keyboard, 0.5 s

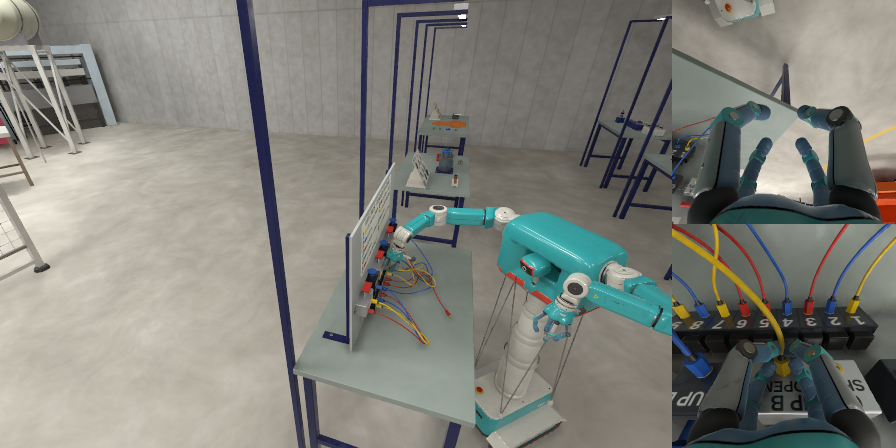R 254 1022 1376, -23 97 9, -89 -18 -41, 11, tips 0 -10 122, 6 0 122, 0 15 122, -20 0 122. L 720 911 829, -20 98 -3, 82 15 -56, 44, tips 0 28 123, 29 0 123, 0 -29 123, -29 0 123. Base. Camera 1230, -1 48 88, 100 2 0

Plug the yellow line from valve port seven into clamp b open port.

R> a1 w1 z27 thumb 0 -45 24 index 58 0 41 middle 0 50 35 ring -46 0 33
